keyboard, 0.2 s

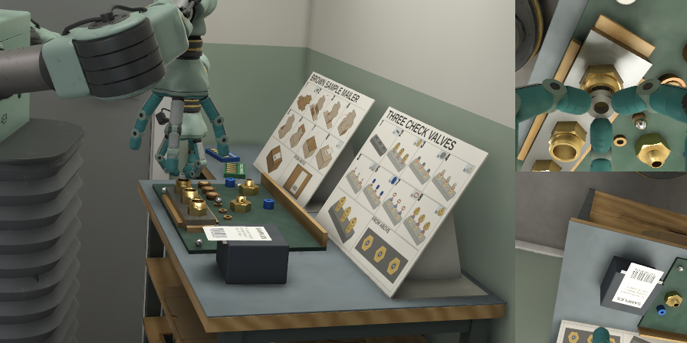R -104 316 1316, 0 100 0, 0 0 100, 142, tips 0 -82 147, 71 41 147, -71 41 147. L -129 502 1858, 0 100 0, 27 0 96, 18, tips 0 17 132, 15 -8 132, -14 -8 133. Base. Camera 572, 2 25 97, 100 -7 0

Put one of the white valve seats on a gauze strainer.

L> x15
